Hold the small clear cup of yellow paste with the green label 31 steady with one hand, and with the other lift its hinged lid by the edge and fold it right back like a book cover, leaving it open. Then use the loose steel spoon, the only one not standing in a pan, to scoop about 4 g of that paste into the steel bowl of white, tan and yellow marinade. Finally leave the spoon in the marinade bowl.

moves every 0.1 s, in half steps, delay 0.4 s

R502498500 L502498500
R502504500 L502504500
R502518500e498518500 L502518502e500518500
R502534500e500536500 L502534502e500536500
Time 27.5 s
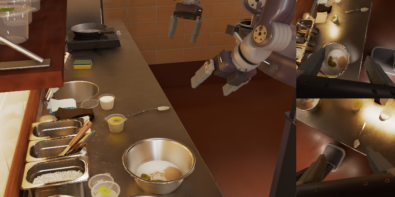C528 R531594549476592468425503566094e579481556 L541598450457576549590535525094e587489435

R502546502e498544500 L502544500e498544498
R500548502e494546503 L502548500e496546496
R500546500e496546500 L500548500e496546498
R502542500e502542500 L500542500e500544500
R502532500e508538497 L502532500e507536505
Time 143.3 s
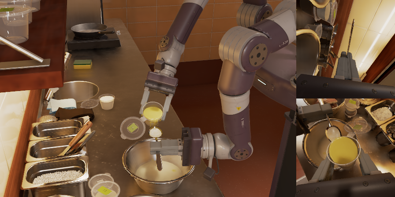C528 R501627460472576442404478518056e557532520 L501631425400502497498401489001e554561423

hold
hold
hold
hold
hold
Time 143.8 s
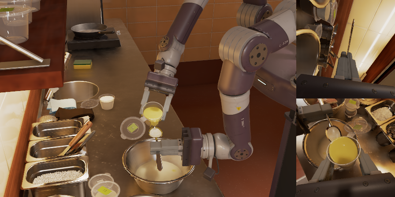C528 R501627460472576442404478518056e557532520 L501631425400502497498401489001e554561423

hold
hold
hold
hold
hold
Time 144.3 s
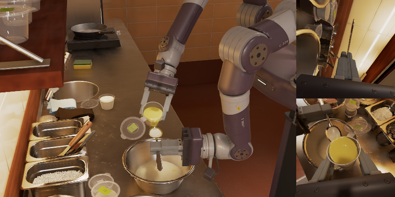C528 R501627460472576442404478518056e557532520 L501631425400502497498401489001e554561423

hold
hold
hold
hold
hold
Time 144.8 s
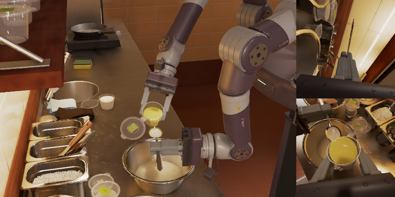C528 R501627460472576442404478518056e557532520 L501631425400502497498401489001e554561423

hold
hold
hold
hold
hold
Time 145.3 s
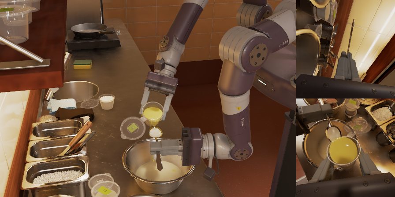C528 R501627460472576442404478518056e557532520 L501631425400502497498401489001e554561423

hold
hold
hold
hold
hold
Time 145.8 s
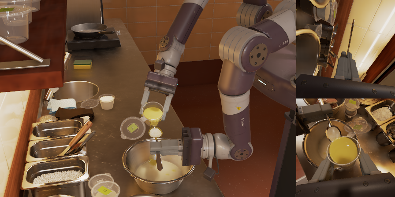C528 R501627460472576442404478518056e557532520 L501631425400502497498401489001e554561423

hold
hold
hold
hold
hold
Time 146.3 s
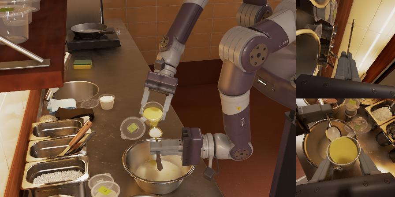C528 R501627460472576442404478518056e557532520 L501631425400502497498401489001e554561423

hold
hold
hold
hold
hold
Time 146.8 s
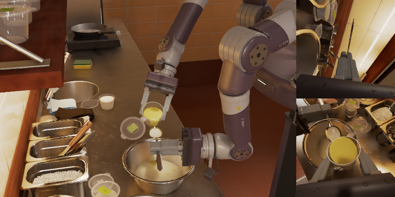C528 R501627460472576442404478518056e557532520 L501631425400502497498401489001e554561423

hold
hold
hold
hold
hold
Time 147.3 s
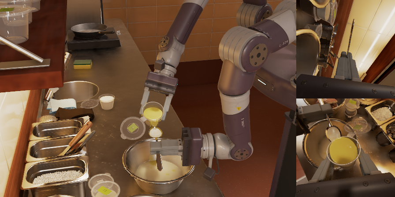C528 R501627460472576442404478518056e557532520 L501631425400502497498401489001e554561423

hold
hold
hold
hold
hold
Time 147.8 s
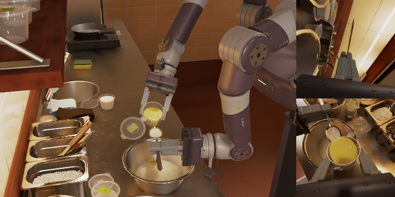C528 R501627460472576442404478518056e557532520 L501631425400502497498401489001e554561423

hold
hold
hold
hold
hold
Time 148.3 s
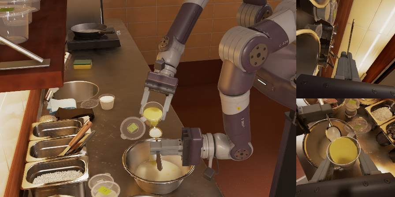C528 R501627460472576442404478518056e557532520 L501631425400502497498401489001e554561423

hold
hold
hold
hold
hold
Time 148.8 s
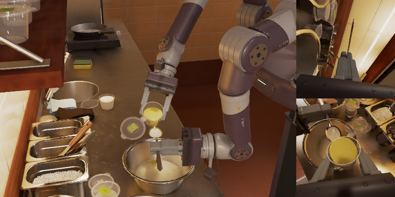C528 R501627460472576442404478518056e557532520 L501631425400502497498401489001e554561423

hold
hold
hold
hold
hold
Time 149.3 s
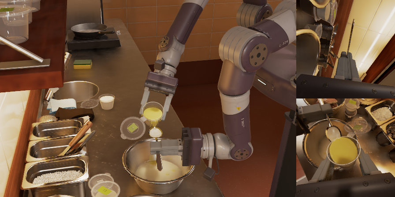C528 R501627460472576442404478518056e557532520 L501631425400502497498401489001e554561423

hold
hold
hold
hold
hold
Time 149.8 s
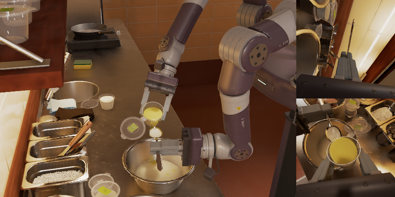C528 R501627460472576442404478518056e557532520 L501631425400502497498401489001e554561423

hold
hold
hold
hold
R504500500490500497500
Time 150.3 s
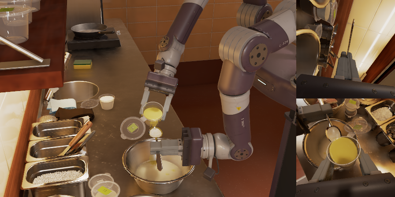C528 R501627460472576442404478518056e557532520 L501631425400502497498401489001e554561423

R506500497477500494500
R504498496475500492500
R502498498479500494500
R502500500488500497500
hold
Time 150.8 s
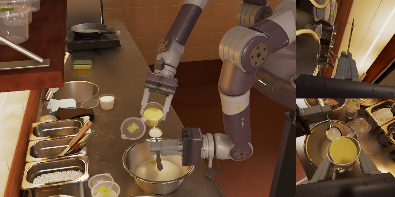C528 R502627459473574438404481519056e557533521 L501631425400502497498401489001e554561423

R502498502498500500500
hold
hold
hold
hold
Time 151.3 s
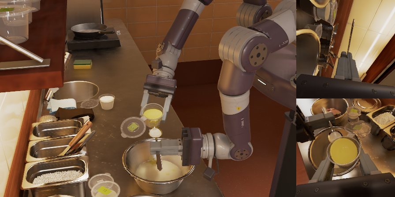C528 R502627459476566429403487521056e556537523 L501631425400502497498401489001e554561423

hold
hold
hold
hold
hold
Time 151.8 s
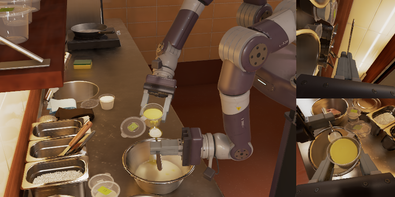C528 R502627459476566429403487521056e556537524 L501631425400502497498401489001e554561423

hold
hold
hold
hold
hold
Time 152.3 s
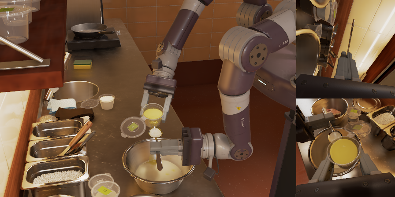C528 R502627459476566429403487521056e556537524 L501631425400502497498401489001e554561423

hold
hold
hold
hold
hold
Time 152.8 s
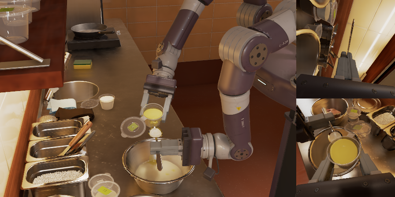C528 R502627459476566429403487521056e556537524 L501631425400502497498401489001e554561423

hold
hold
hold
hold
hold
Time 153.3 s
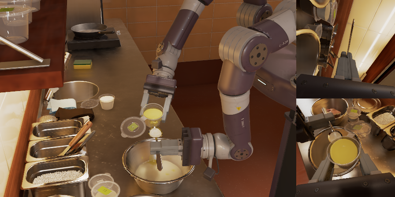C528 R502627459476566429403487521056e556537524 L501631425400502497498401489001e554561423

hold
hold
hold
hold
hold
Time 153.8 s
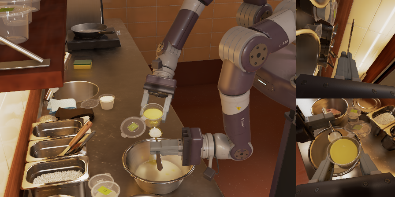C528 R502627459476566429403487521056e556537524 L501631425400502497498401489001e554561423

hold
hold
hold
hold
hold
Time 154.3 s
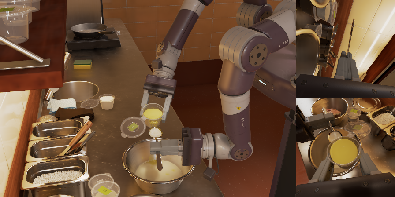C528 R502627459476566429403487521056e556537524 L501631425400502497498401489001e554561423

R502496518496508500500 L502502500497498492500
R501494536492516501500 L504508498493498485500
R498494550488520501500 L504510498490498481500
R497494556484522499500 L504514496488498477500
R491500563484524499500 L502514498486496473500
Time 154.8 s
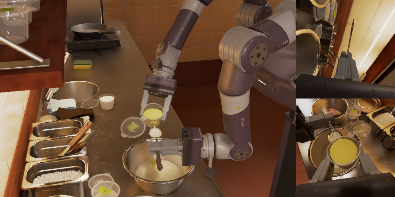C528 R502627459475565429403487522056e556537524 L501631425400503497497401489001e554561423

R488506565488526501500 L502514502488496473500
R482512572490528501500 L502514504488496473500
R480516574490528499500 L505512506488496473500
R477522576492528501500 L505512506488496473500
R475528577494528501500 L503512506486498473500
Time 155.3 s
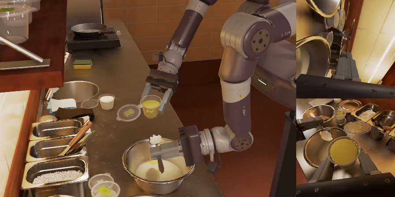C528 R500627474460556428410491543056e561539532 L502635424403524493476403500001e555554425

R473530577494528501500 L503512508486498473500
R472530575494528501500 L503512508488496473500
R468534569496526500500 L505512508488496473500
R465538559496524498500 L505512508488496473500
R460540544496522500500e438524503 L503512506486496475500e500486520
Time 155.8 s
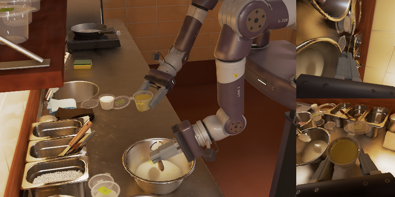C528 R493633495442550436425496566056e562544540 L502640425412546486452413512001e554544432

R459542532498518500500 L505516506486496473500
R457546518500514500500 L505518506488496473500
R458544506500512500500 L507518505488496473500
R460542500500510500500 L508526501486496473500
R460540498500508500500 L506534501488496475500
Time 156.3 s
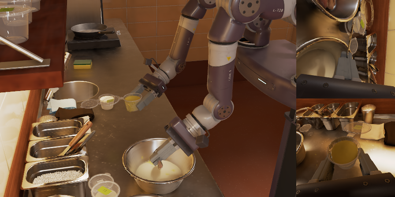C528 R484642510430548447440499580056e553552544 L503643427425562477434427520001e553538441

R466534497502506500500 L504534502490496479500
R474526496502504500500 L504530500490498483500
R488514497 L504516500495500490500
hold
L504498500
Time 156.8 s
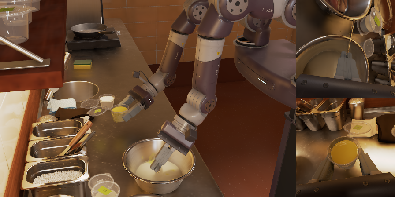C528 R471656513424548455449500586056e545565543 L504652427445576465416451525001e550539448

hold
hold
hold
R500498498 L502498498
R500498498 L502498496
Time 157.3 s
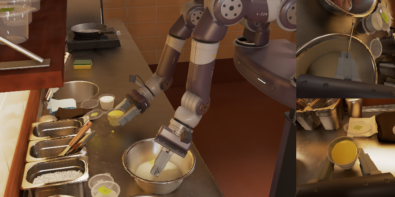C528 R468659513424548457450500587056e543569542 L504655428450578463413458526001e548542450

hold
R502498500
hold
hold
hold
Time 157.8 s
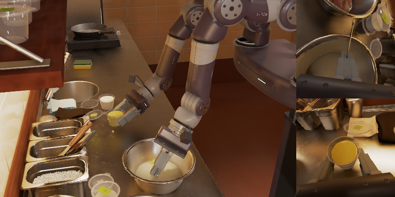C528 R468659512424548457450500587056e543569542 L504655427450578463413457526001e548542450

hold
hold
hold
hold
hold
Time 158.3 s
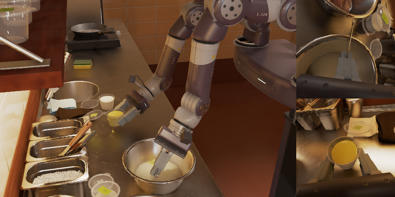C528 R468659512424548457450500587056e543569541 L504655427450578463413457526001e548542450

hold
hold
hold
hold
hold
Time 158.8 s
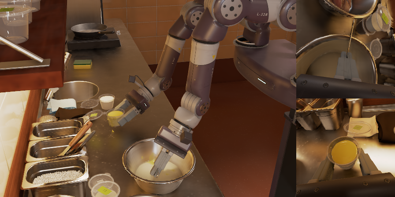C528 R468659512424548457450500587056e543569541 L504655427450578463413457526001e548542450

hold
hold
hold
hold
hold
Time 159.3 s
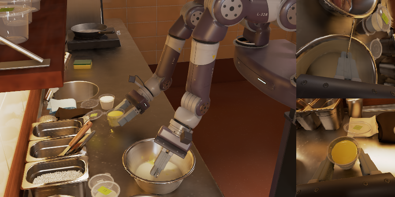C528 R468659512424548457450500587056e543569541 L504655427450578463413457526001e548542450

hold
hold
hold
R502504500 L502504500
R502512500 L504508502
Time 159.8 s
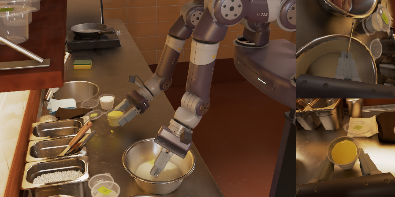C528 R468659512424548457450500587056e543569541 L504655427450578463413457526001e548542450

R502518500 L504512502
R504520500 L504514502
R504518500 L504512500
R502514500 L504510500
hold
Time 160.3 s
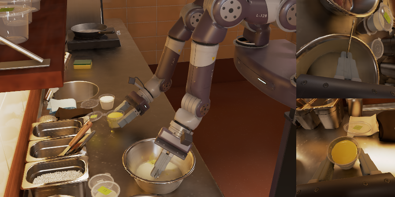C528 R468661512424548456450500587056e542571541 L504657427450578463413458526001e548543450

R502500502 L504502502
hold
hold
hold
R502496500500502502538 L504502500500500498532
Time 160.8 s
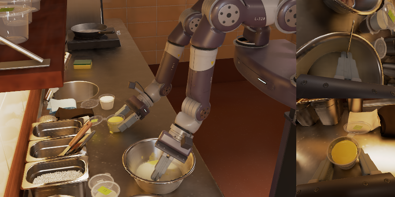C528 R468666512424548456450500587056e542575541 L504659427450578463414457526001e547546450

L506504499
R502498500500500500500 L508504497
hold
hold
hold
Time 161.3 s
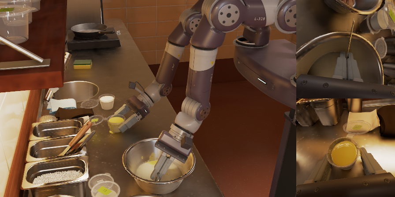C528 R468665512423547457451499587082e542575541 L505660427451579463413458526021e547546450

R504498502 L504496502
R515494507 L508486505
R527490514e523494510 L515474511
R538484521 L523464516
R544480524 L528456518498500500503
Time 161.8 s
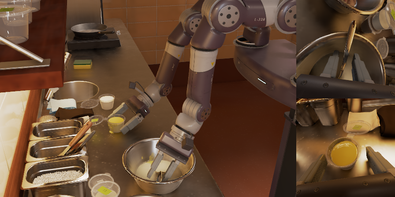C528 R468666512423548457451499587094e542575541 L505660427451579463413458526033e547546449

R545474528500500498500 L531448511496506498500
R541464531501500494500 L532440501492514497506
R539448533505500492500 L533436487488522497500
R539438537507498489500 L536432479486528495504
R537434537507498487500 L538430477485532493500
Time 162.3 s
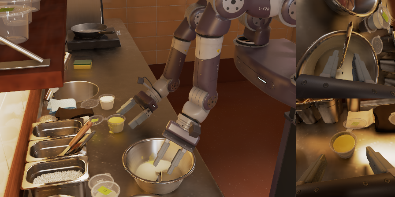C528 R477662517423548457451499587094e547571544 L511651430450578462413458528036e549538452

R535434537507500485500 L538430475483532493505
R536434539507500485500 L538432475483530493500
R535436537507500487500 L536432477483530493500
R531444531507500489500 L530442481486526495500
R524456526505500490500 L525454484488520495500
